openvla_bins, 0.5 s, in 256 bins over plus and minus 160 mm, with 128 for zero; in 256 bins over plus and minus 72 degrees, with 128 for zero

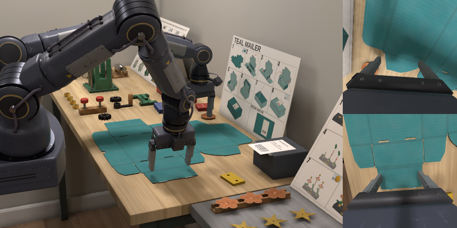R -4 140 1455, -10 83 54, 93 -12 35, 100. L 92 7 1814, -4 95 30, -80 15 -58, 105. Base. Camera 640, 0 -95 -33

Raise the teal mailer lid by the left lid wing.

127 146 135 128 128 128 232 126 141 132 128 128 128 243 128 128 128
